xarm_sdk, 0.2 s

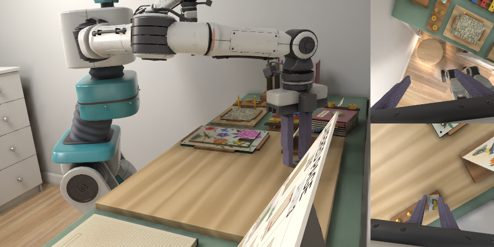R 508 -485 870, 0 -1 -100, 96 28 0, 32. L 370 329 1054, 0 0 -100, 0 -100 0, 128. Base. Camera 208 -1203 1203, 7 95 -30, 99 -9 -7
right.set_servo_cartesian([507.5, -485.5, 870.1, -179.9, 0.4, 106.3])
right.set_gripper_position(212)
left.set_servo_cartesian([369.9, 328.7, 1053.6, 180.0, 0.0, 0.0])
left.set_gripper_position(850)
base.move(0.0, 0.0, 0.0)

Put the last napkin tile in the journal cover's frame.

right.set_servo_cartesian([493.1, -450.8, 870.1, -179.8, -0.1, 83.3])
right.set_gripper_position(148)
left.set_servo_cartesian([369.9, 328.5, 1053.7, 180.0, 0.0, 0.0])
base.move(-0.2, 0.0, 0.0)
